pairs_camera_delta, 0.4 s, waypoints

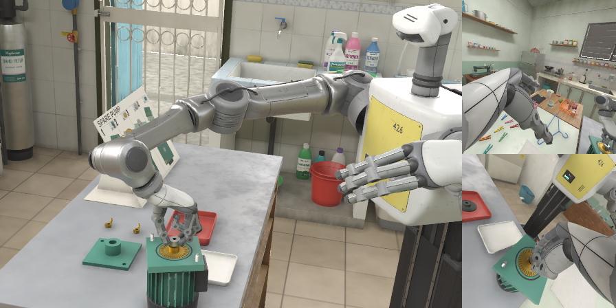R -124 185 1223, -7 92 38, 94 -6 33, 17, tips 16 33 134, 26 67 136, 6 65 135, -11 47 60. L 199 40 807, -71 38 59, 66 10 74, 104, tips 9 10 133, 25 -112 135, 7 -113 135, -11 -113 131. Base. Camera 818, 6 -92 -38

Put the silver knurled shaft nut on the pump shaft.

R: position x=-1 y=-4 z=+0 rotation rx=-2.6 ry=+28.5 rz=+11.2 grip=-15 thumb thumb_x=-1 thumb_y=+16 thumb_z=-5 index index_x=-2 index_y=-10 index_z=-3 middle middle_x=+0 middle_y=-5 middle_z=-2 ring ring_x=+0 ring_y=-1 ring_z=+0 | L: position x=+0 y=-1 z=+1 | base forward=+0 left=+0 turn_left=+0.0
